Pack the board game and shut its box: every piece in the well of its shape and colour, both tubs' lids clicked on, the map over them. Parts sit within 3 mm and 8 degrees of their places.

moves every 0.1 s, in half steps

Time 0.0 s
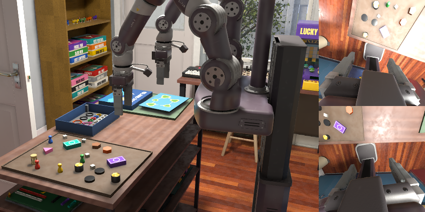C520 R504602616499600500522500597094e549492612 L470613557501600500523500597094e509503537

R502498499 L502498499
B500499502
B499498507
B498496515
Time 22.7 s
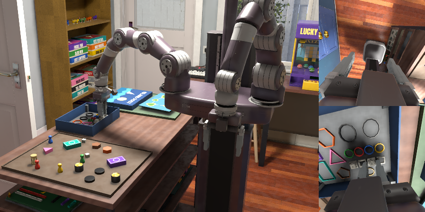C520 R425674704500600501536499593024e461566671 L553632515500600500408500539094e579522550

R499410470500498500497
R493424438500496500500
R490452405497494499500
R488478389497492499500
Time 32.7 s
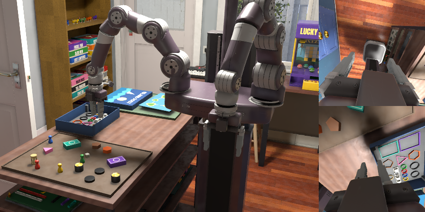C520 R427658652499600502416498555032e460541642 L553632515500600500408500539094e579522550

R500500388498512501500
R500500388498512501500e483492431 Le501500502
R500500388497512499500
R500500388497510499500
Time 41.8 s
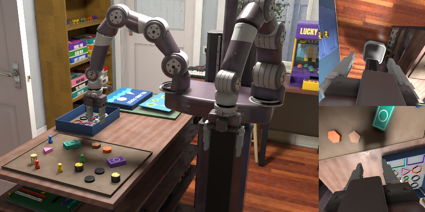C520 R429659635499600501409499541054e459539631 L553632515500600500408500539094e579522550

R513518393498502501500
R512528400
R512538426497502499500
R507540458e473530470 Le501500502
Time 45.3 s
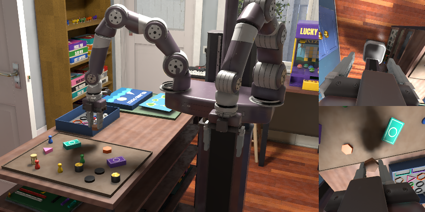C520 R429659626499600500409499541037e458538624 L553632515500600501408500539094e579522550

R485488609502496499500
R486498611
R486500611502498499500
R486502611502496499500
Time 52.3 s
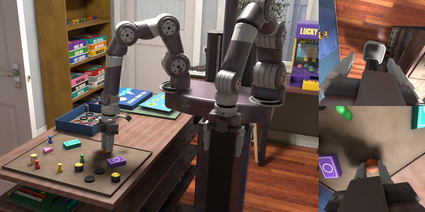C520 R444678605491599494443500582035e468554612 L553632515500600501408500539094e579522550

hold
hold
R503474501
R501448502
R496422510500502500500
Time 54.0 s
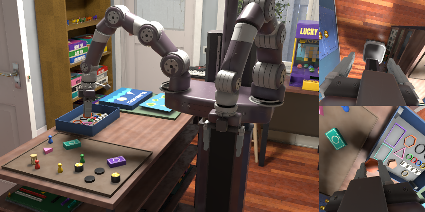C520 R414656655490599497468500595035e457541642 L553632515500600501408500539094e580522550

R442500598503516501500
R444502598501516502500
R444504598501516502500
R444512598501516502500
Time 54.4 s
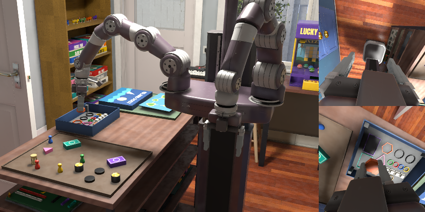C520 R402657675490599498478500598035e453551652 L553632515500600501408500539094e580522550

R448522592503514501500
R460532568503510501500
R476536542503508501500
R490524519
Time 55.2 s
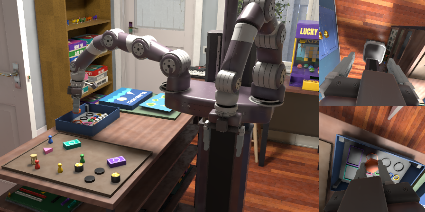C520 R394664688489599500485499599035e450568660 L553632515500600501408500539094e580522550

R502516499
R504532499
R504542499
R504544499
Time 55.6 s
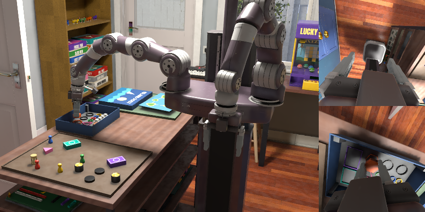C520 R394671688489599499485499599035e449572660 L553632515500600501408500539094e580522550

R502536499
R503528501
R503518501
R502510499
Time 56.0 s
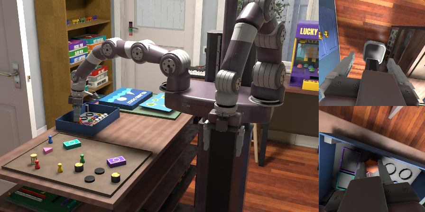C520 R394677688489599500485499599035e449578660 L553632515500600501408500539094e580522550

R502506499
R502506499500498500510
R502502499500498500509
hold
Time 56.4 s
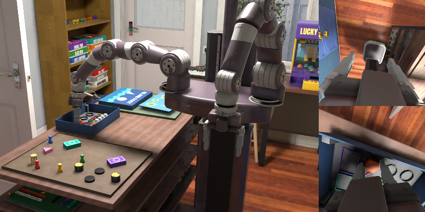C520 R394678688489599499484499599044e449579661 L553632515500600501408500539094e580522550

hold
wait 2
R502474499
R501446497
R499416487500502500500
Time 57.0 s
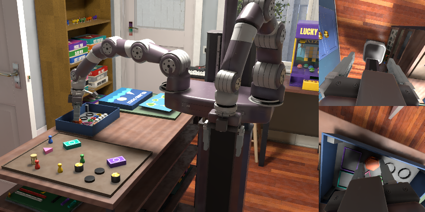C520 R394673688489599500484499599044e449575660 L553632515500600500408500539094e580522550

R499408470500502500508
R493424438500504500500
R487452408499504498500
R484478390499506498500
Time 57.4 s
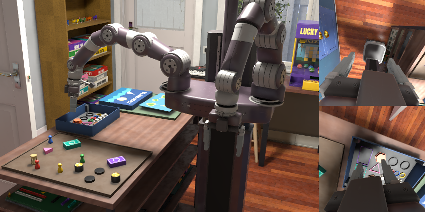C520 R393659676489599500487499599052e449560653 L553632515500600500408500539094e580522550

R483490386498506501500
R483496386498506501500
R485498387498506501500
R485500387499506498500
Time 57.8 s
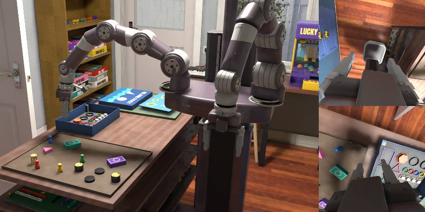C520 R389658653489599500491499600052e446556639 L553632515500600501408500539094e580522550

R483498388500506500500
R483500386498506501500
R483500388498506501500
R485502387498506501500
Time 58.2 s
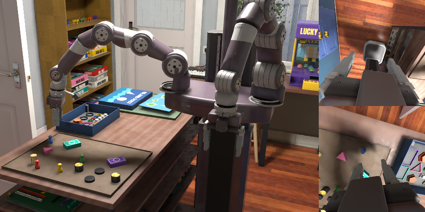C520 R385658629489599501496499600052e444556625 L553632515500600501408500539094e580522550

R483506388498504501500
R484514390498504501500
R485526398498506501500
R489536425
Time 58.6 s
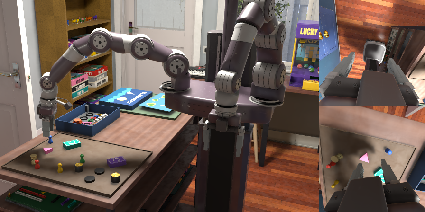C520 R381662606489599501500499600052e442562612 L553632515500600501408500539094e580522550

R495542455
R499528481
hold
hold
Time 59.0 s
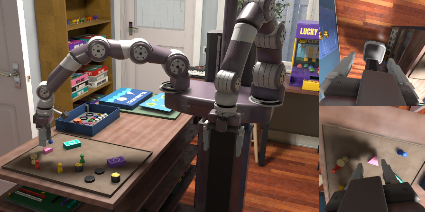C520 R380668600489599500501500600052e441568608 L553632515500600501408500539094e580522550

R503496503500500500500
R503498501
hold
R503500501
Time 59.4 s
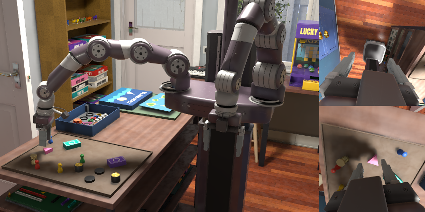C520 R380668600489599500501500600052e441568608 L553632515500600501408500539094e580522550

R503510501
R503524501
R503532501
R503532501
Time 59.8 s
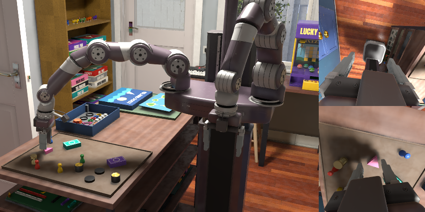C520 R380672600489599500501500600052e440572608 L553632515500600501408500539094e580522550

R503526501
R504518500
R503510501
R503504501
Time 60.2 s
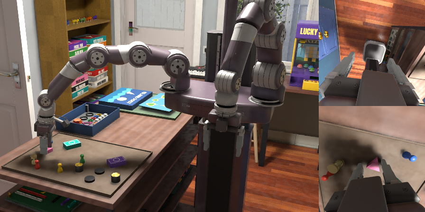C520 R380677600489599500501500600052e440576608 L553632515500600501408500539094e580522550

R503500501
R503498501
R503498501500500500460
R503498501500500500460
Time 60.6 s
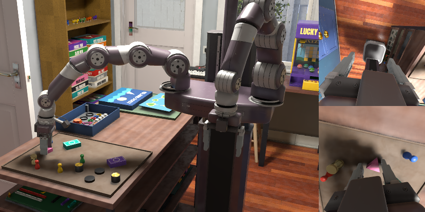C520 R380678600489599500501500600037e440576608 L553632515500600501408500539094e580522550

R503496501500500500463
hold
hold
hold
R503474501
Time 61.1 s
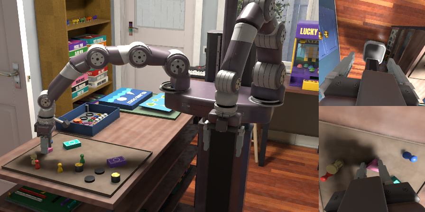C520 R380677600489599500501500600035e440576608 L553632515500600501408500539094e580522550

R503448503
R506420510
R510408526500498500500
R520418556
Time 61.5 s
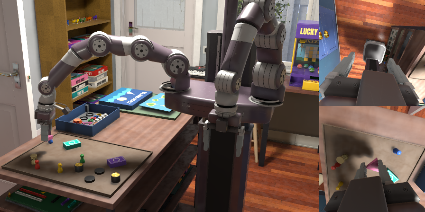C520 R381661603488599500500500600035e442564610 L553632515500600501408500539094e580522550

R532442584500496500500
R537468599499494498500
R538484605501494497500
R539496607502494499500
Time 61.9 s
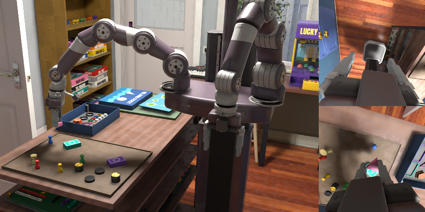C520 R388656624489599499496500600035e446553621 L553632515500600501408500539094e580522550

R539498607502494499500
R540498607502496499500
R539498607500496500500
R540500607500494500500
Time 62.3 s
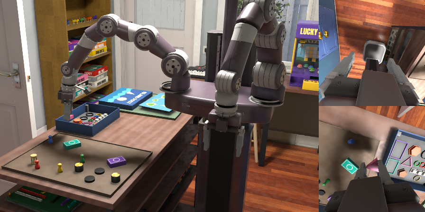C520 R396656646489599499492500600035e449549634 L553632515500600501408500539094e580522550

R538500605502494499500
R538502605502494499500
R538506605502494499500
R538514605500494500500
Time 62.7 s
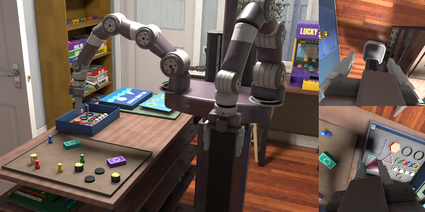C520 R403657667489599499487500599035e453549647 L553632515500600501408500539094e580522550

R535522598
R528532575503496501500
R519534546
R510524520
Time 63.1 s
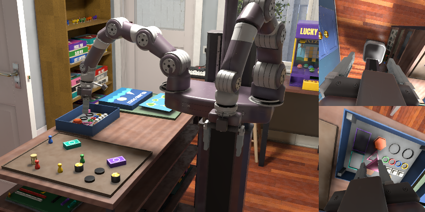C520 R408664681489599499485499599035e455555657 L553632515500600501408500539094e580522550

hold
hold
hold
R502516499
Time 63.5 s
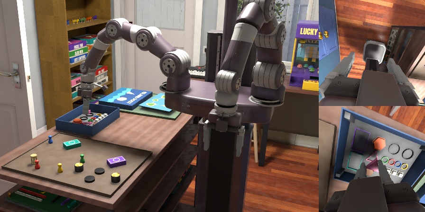C520 R408664681489599500485499599035e455556658 L553632515500600501408500539094e580522550

R502536499
R504546499
R502544499500500500500
R502536499
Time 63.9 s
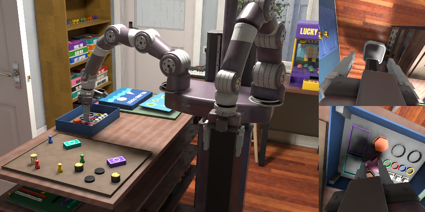C520 R408674681490599499485499599035e453563659 L553632515500600501408500539094e580522550

R502526499
R502516499
R503510501
R503508501
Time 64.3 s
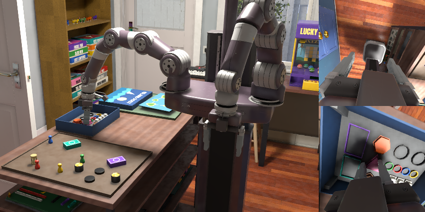C520 R408678681489599499485499599035e452566659 L553632515500600501408500539094e580522550

R502506499500500500510
R500502500500500500509
hold
hold
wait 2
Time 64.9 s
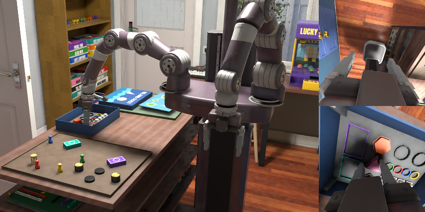C520 R408678681489599499485499599044e452567659 L553632515500600501408500539094e580522550

R502474499
R503446497
R501418487500496500500
R501410470499494498516
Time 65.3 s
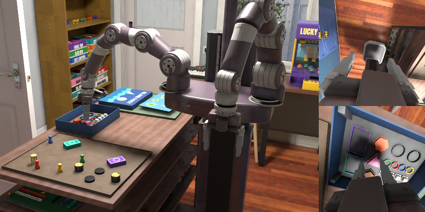C520 R408669680489599499484499599044e454559658 L553632515500600500408500539094e580522550

R498428436501488497500
R497458406500480496500e489452446 Le499500503
R497482389500476494500
R493494386500476494500
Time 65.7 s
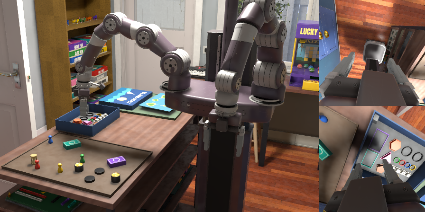C520 R407659664492600499473499596060e453548647 L553632515500600500408500539094e580522550

R495500386500478494500
R497500385500478496500
R499502384502476495500
R498506387502476495500
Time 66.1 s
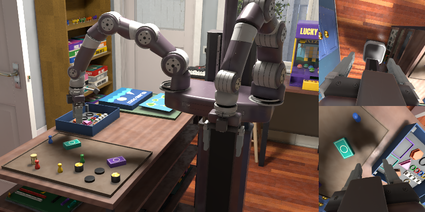C520 R406659640496600500457498590060e450547633 L553632515500600500408500539094e580522550

R496516387500476496500
R495526396500478496500
R497536422500484496500
R500540451499490498500
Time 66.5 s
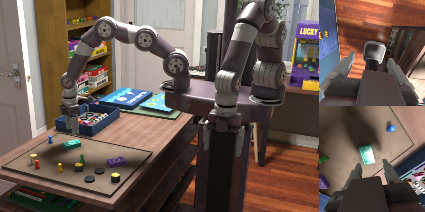C520 R404664619499600501445499583060e447551619 L553632515500600501408500539094e580522550

R502526478
hold
R503498501
hold
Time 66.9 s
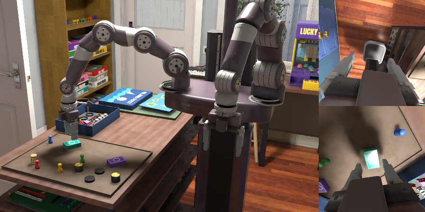C520 R404668616499600500443499582060e446554618 L553632515500600501408500539094e580522550

R503500501 Le504508505
R502510499
R503522501
R501530502
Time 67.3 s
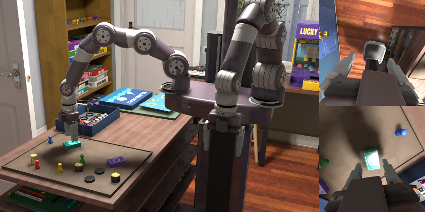C520 R404670616499600500443499582060e445556618 L553632515500600501408500539094e580523551

R503534501
R503528501
R503518501
R503510501
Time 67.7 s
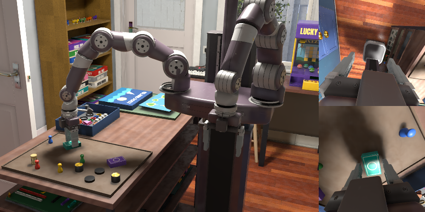C520 R404677616499600500443499582060e444561618 L553632515500600501408500539094e580523551

R503504501
R503502501
hold
R503498501500500500479
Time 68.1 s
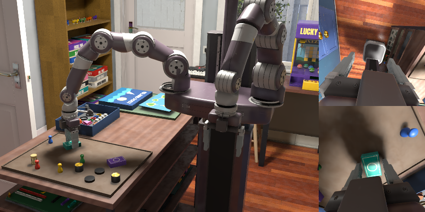C520 R404678616499600500443499582060e443562618 L553632515500600501408500539094e580523551

hold
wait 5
R503498501500500500494
hold
hold
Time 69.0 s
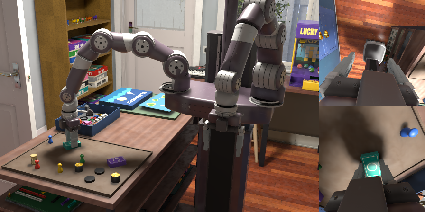C520 R404678616499600500443499582043e443562618 L553632515500600501408500539094e580523551

R502472499
R503444501
R503416514500506500500
R507406527500516500500
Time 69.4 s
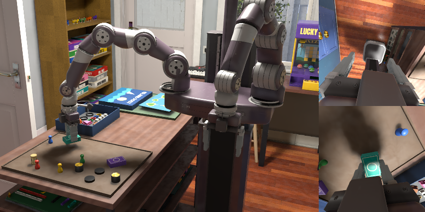C520 R404668617499600500444499583043e446554618 L553632515501600501408500539094e580523551

R510424546500526500500
R511454560500534500500
R511482566499540498500
R510492567500540500500
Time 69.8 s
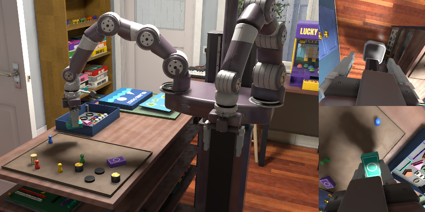C520 R406658628499600500464500593043e450546625 L553632515500600501408500539094e580523551

R511498566502540499500
R513498566502540499500
R513500566500540500500
R512500568500540500500
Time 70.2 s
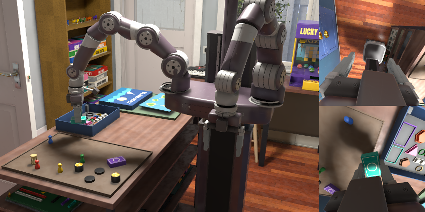C520 R408658642500600500492500600043e451546633 L553632515500600501408500539094e580523551

R512500568500538500500
R511500566503538501500
R511506566503540501500
R512514562500538500500
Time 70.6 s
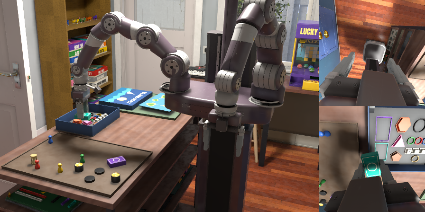C520 R410659656499600501521500598043e453548642 L553632515500600501408500539094e580523551

R511524549500530500500
R508530536501520502500
R505522517503510501500
R502506506
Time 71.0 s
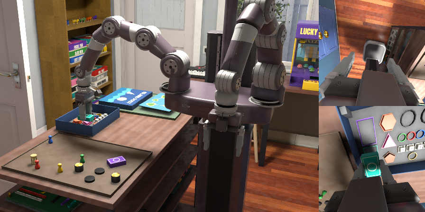C520 R411664664499600500536500593043e452552647 L553632515500600501408500539094e580523551

R502498499500502500500
hold
R503498501500500500500
hold
hold
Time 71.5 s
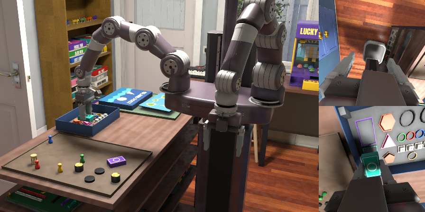C520 R411664664499600501537500593043e452553647 L553632515500600501408500539094e580523551

R504516499
R504534499
R504546499
R502544499
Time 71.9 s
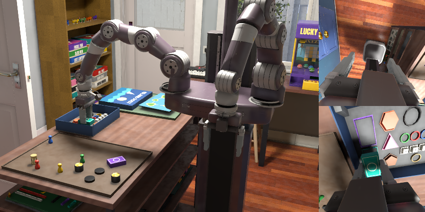C520 R412671664500600501537499593043e450557648 L553632515500600501408500539094e580523551

R502536499
R502526499
R503516501
R503510501
